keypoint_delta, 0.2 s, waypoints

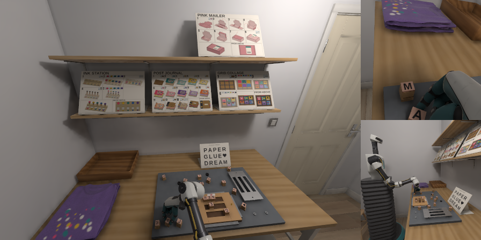R -64 709 385, -19 91 -36, -88 0 47, 6, tips 15 32 125, 15 63 125, 7 43 73, -10 40 66, -21 39 59. Base. Camera 757, 0 37 93, 100 0 0

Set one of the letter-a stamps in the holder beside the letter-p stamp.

R500500500494500503506500497t501514496i502487496m500500497r500500497l501500498 B500500500
